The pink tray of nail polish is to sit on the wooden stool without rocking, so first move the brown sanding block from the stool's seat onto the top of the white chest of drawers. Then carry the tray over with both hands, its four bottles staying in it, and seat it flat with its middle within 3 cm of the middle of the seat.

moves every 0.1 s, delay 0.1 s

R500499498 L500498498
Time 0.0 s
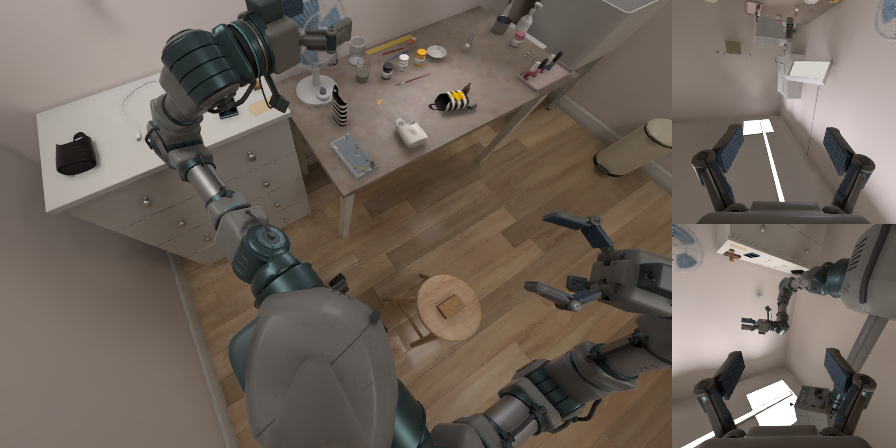C568 R575575273410508542460519410096e614642213 L496549362567507574426501567096e408601344 E550568

E491499
E467495
E434490
E401485
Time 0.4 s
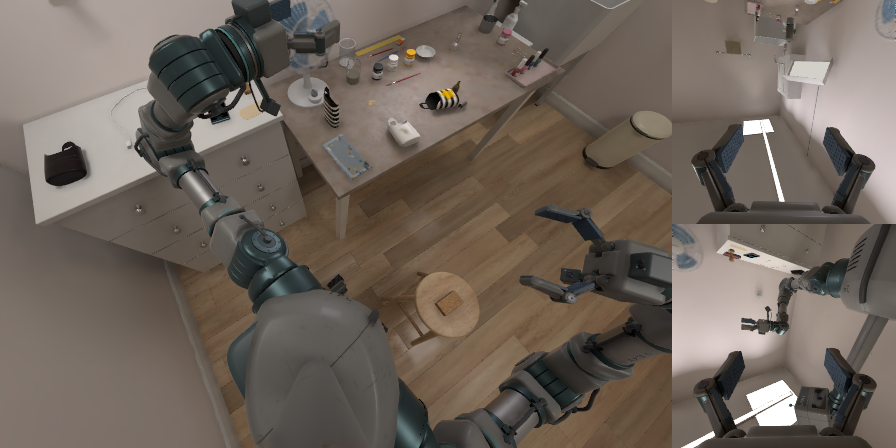C567 R572575278407508535466519408096e616642221 L488549361562507578422501562096e401601337 E546567

E378481
E368480
E375481
E397484
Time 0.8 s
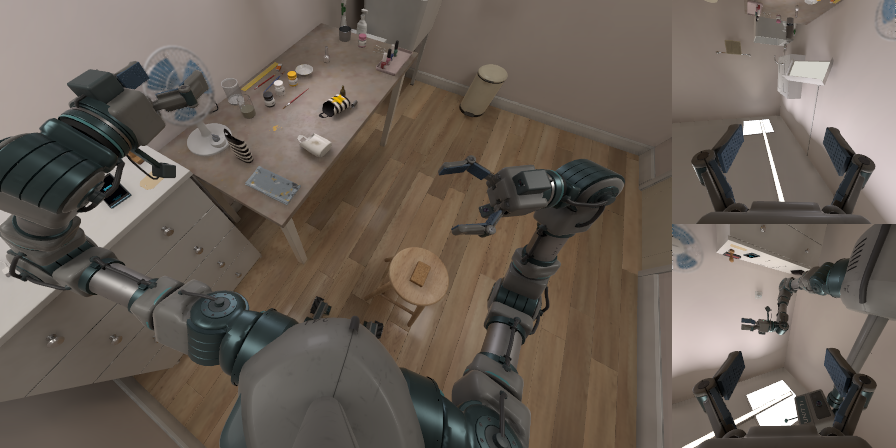C563 R543576305401508486515519403096e609643276 L429550337517507598401502516096e365602274 E517563

E432489
hold
hold
hold
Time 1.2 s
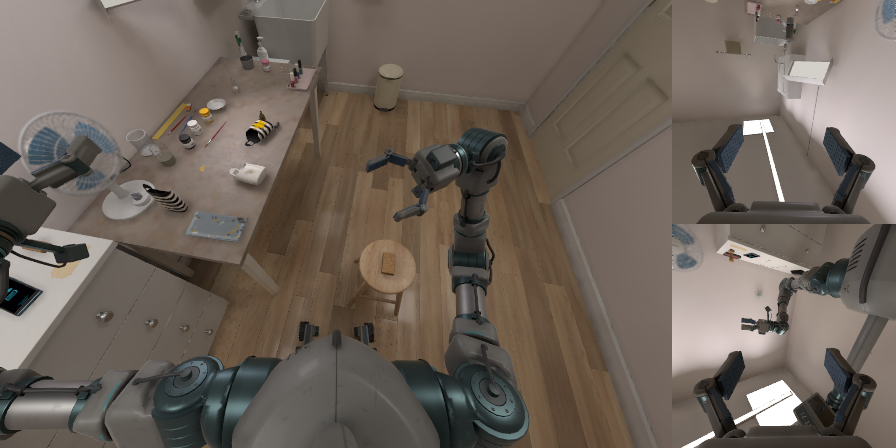C560 R521577313410508458543519412096e592644305 L403551310487507599401502487096e359603231 E501560

hold
hold
hold
R503508500503499498500 L500506505498501504500
R506519501505499496500 L500515512494503509500
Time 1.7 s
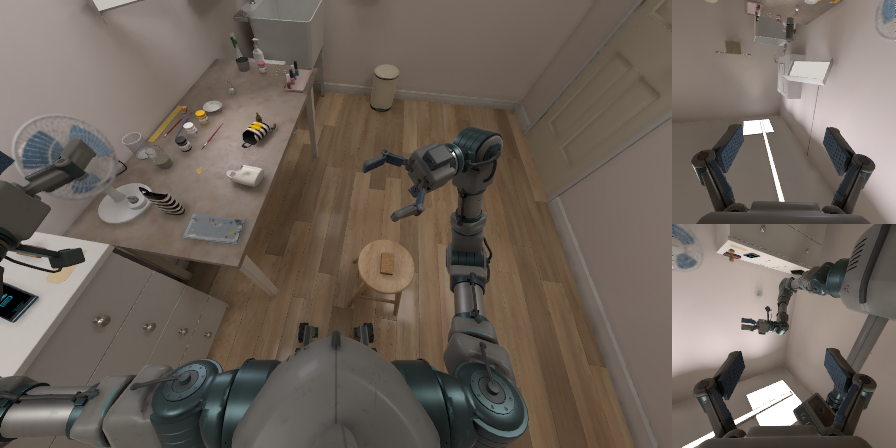C560 R521578314410509457544520413096e592644305 L402552310487508599401499487096e359604232 E500560

R509533504508498493500 L502526522490505514500
R512544505511497491500 L504534529488507518500
R514554506514496489500 L509542533486510522500
R516560507516495487500e518508487 L513546534485513525500
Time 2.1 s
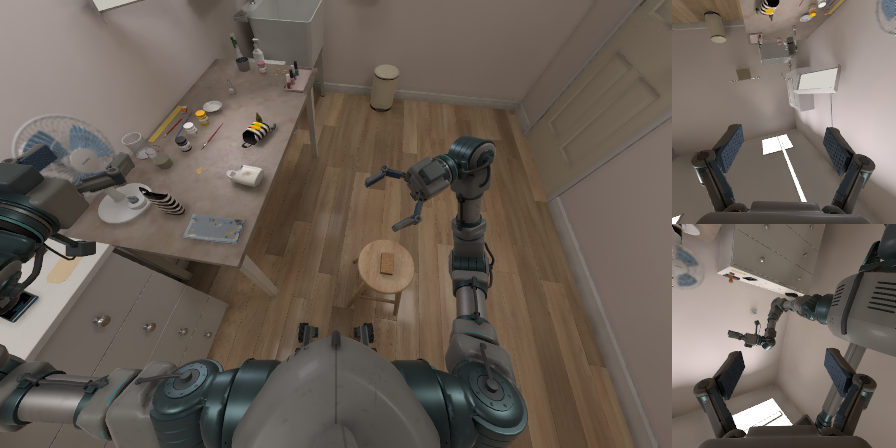C560 R524594316413523456549525417096e595647302 L403564320492520598403477497096e359607236 E500560

R517563507516495486500e532498483 L517548532485515526500
R517562507516495486500e538491480 L521546527487517525500
R517562507517495486500e534489481 L525545524488518525500
R517564508517495485500e528491482 L527546522489519525500
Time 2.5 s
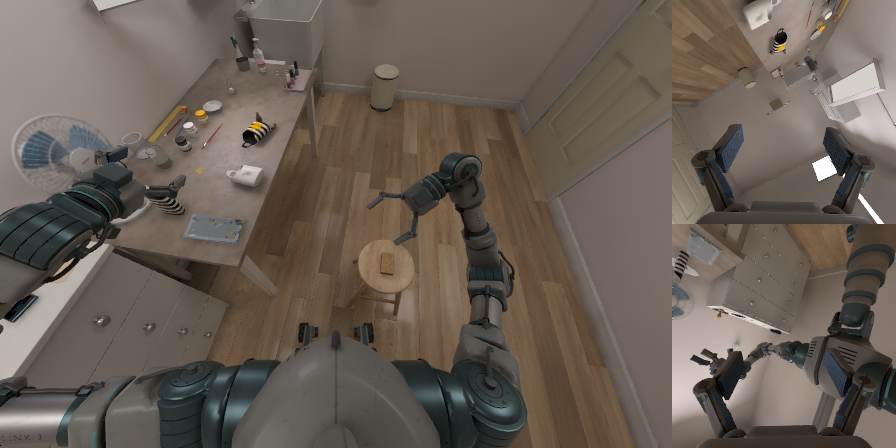C560 R531621320424550459561533428096e607648295 L410585334502540592421445525096e360597229 E500560

R517563509516496486500e518499485 L528544520490521524500
R517562509516496486500 L529543517490522524500
R517563509517495486500 L531543513491523524500
R517562509517495486500 L532541510492523523500
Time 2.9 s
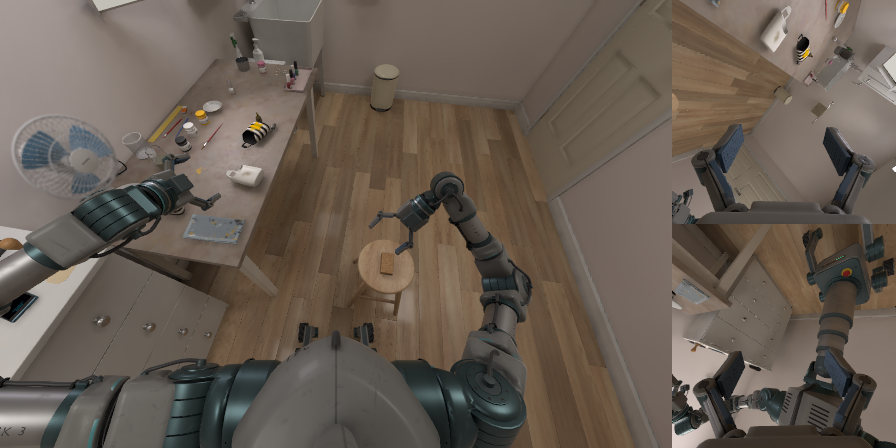C560 R538649324439573468573535441096e616648287 L421604343510556582457428554096e366577234 E500560

R517562509517496486500 L532540507493524523500
R517561509517496486500 L532538505494524522500
R516561509516496487500 L531538502495525522500
R516561509516496487500 L530538500495525522500
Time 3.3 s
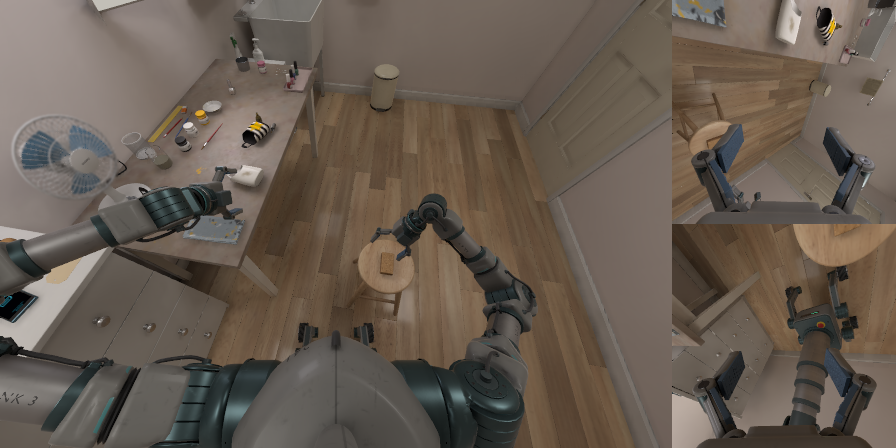C560 R545677328458589484583531455096e619653280 L434622347515569571504428569096e375564247 E500560

R516561509517496487500 L528537498495525521500e524490539
R516562509517496487500 L527536496495526521500e515505540
R515562510517496486500 L524536494495526521500e508517540
R514561511517496486500 L521536493495526520500e506521538
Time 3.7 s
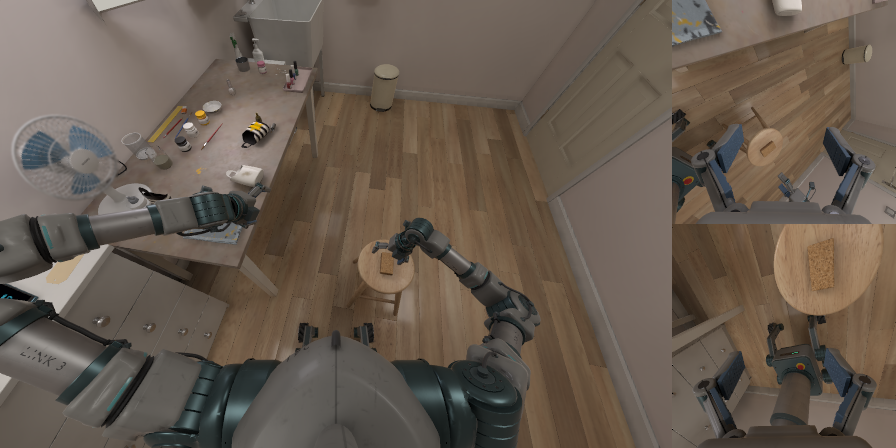C560 R552705332477597504592523468096e620658273 L446639347515579559551443564096e384561263 E500560

R513560513517496487500 L518535492496526520500e510518535
R513561514517496487500 L517534490496527520500e511519534
R512560517517497487500 L514533489495526520500e509523532
R510558519517497488500 L511532489495526519500e508525529
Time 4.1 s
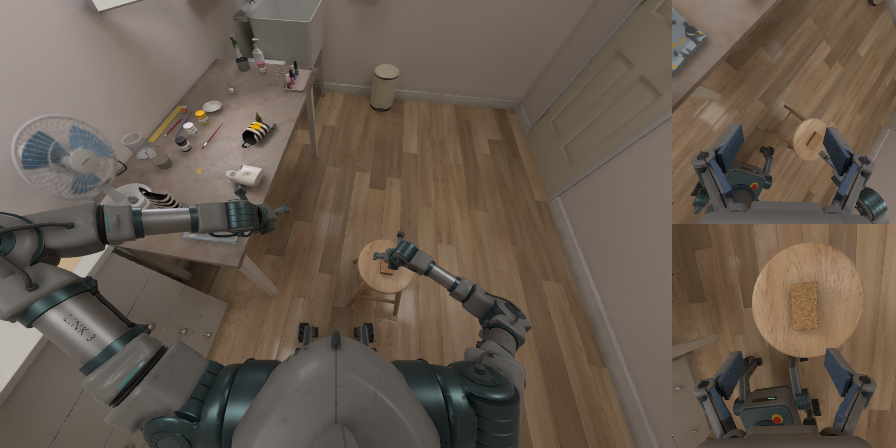C560 R559732338496597526597510479096e618665268 L453655344510587548586468540096e387569278 E500560

R507553519513497490500 L508531488496525518500e513516525
R504544518509498494500 L505526489496522516500e515510521
R502533514505500497500 L503519491497518513500e510513517
R501521509 L502512494498512508500e506511511
